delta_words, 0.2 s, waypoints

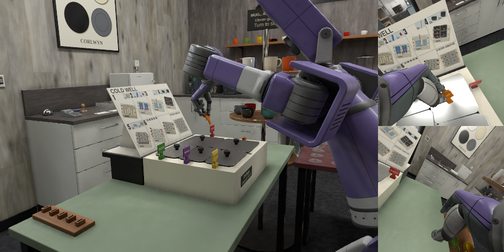R 434 183 1343, -11 99 13, -64 -17 75, 32, tips 16 15 124, 15 80 125, 6 44 75, -10 40 66. L 70 177 1184, 28 96 7, 91 -24 -35, 0, tips 14 -37 124, 23 -50 126, 6 -52 125, -10 -42 56. Base. Camera 426, 0 19 98, 100 2 0

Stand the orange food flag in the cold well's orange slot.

R right 0 close 1t500500500i500500500m500500499r500501499 L right 0t502486495i498509497m499506497r500501500 B510478505
